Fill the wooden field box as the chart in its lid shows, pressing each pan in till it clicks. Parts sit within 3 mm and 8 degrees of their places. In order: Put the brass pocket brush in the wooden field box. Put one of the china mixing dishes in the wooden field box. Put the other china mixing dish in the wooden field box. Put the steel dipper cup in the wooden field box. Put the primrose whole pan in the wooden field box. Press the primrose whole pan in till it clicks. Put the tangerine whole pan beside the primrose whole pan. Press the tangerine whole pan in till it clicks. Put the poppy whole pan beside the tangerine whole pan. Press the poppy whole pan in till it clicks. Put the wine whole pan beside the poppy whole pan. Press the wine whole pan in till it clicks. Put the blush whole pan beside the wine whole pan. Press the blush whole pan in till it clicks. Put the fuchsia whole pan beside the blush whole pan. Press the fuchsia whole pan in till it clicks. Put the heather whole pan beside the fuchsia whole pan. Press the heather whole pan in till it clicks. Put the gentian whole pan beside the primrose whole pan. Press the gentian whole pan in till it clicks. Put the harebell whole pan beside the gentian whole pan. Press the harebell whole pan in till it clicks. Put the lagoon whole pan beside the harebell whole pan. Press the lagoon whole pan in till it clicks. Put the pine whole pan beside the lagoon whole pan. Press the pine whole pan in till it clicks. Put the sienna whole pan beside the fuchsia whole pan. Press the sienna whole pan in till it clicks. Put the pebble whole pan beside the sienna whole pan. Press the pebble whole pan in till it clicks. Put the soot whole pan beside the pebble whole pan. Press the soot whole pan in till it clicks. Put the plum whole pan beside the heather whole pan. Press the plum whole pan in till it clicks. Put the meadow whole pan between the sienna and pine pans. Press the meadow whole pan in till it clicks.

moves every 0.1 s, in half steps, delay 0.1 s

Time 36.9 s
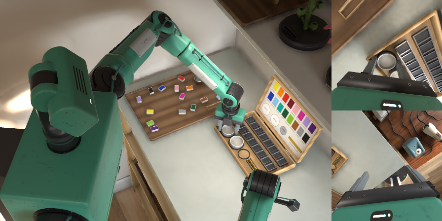C551 R555824400500600500488500401110e516787318 L551877528500600500594500466057e483763555

L488448528500510500500
L476456556500518500500
L467478581500526500500
L461494600500532500500
L456498611500536500500
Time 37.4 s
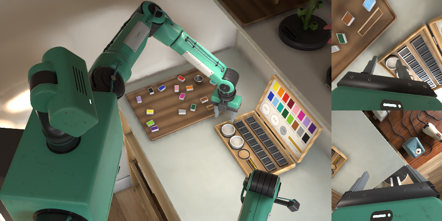C551 R555824400500600500488500401110e516787318 L545868542500600500587500451057e473755560

L453500615500536498500
L453498615500538498500
L453498615502538500500
L453498617502538500500
L456498613500538500500
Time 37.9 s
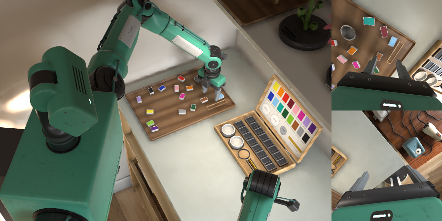C551 R555824400500600500488500401110e516787317 L533868574500600500565500424057e465749563

L460498602500534500500
L466498583502528500500
L476498558502520500500
L485500532500512498500
L491506512500506498500
